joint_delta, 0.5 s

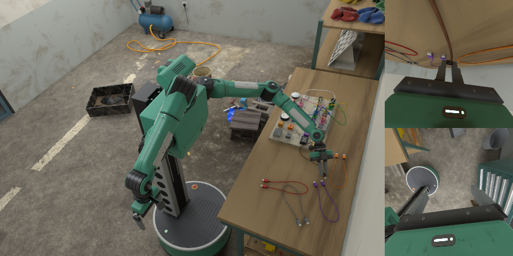R joints 153 -10 102 123 32 64 89, 262 -537 420, 0 0 -100, 0 -100 0, 110. L joints 71 39 -94 61 130 -35 117, 787 239 40, 41 -62 -67, 84 55 0, 15. Torso joints 682. Base. Camera 833 -966 1471, -43 59 -68, 87 49 -12

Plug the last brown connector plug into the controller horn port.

R499501501503502496498500 L729449373488391224629485 T503 B500500500
